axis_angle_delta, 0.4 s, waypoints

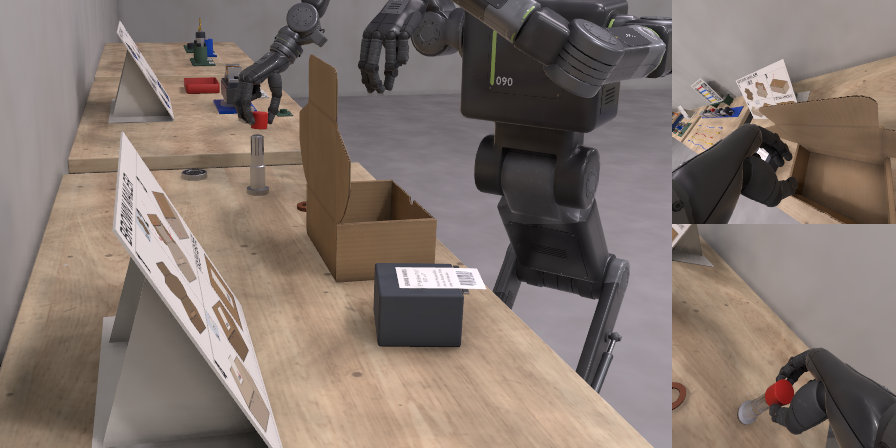R 318 -479 162, 9 1 -100, 90 -42 8, 28, tips 15 24 124, 24 67 125, 6 66 125, -10 43 56, -22 42 51. L 497 -73 293, 0 0 -100, -100 0 0, 22, tips 15 -28 124, 24 -65 125, 6 -65 125, -10 -40 66, -22 -39 60. Base. Camera 1673 645 495, -79 -54 -31, -57 82 1

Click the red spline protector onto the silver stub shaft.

right position: 0.2 -0.5 -0.6; rotation: -0.06 0.88 -0.47 6.0; gripper: 1.3; thumb: 0.1 1.1 -0.2; index: -0.1 -0.6 -0.1; middle: 0.0 -0.4 -0.1; ring: 0.0 0.0 0.0; little: 0.1 -0.1 0.1
left position: 0.0 0.0 0.0; gripper: 2.2; thumb: 0.0 0.0 0.0; index: 0.0 0.0 0.0; middle: 0.1 0.0 0.0; ring: 0.0 0.0 0.0; little: 0.0 0.0 0.0
base: 0.0 0.0 0.0
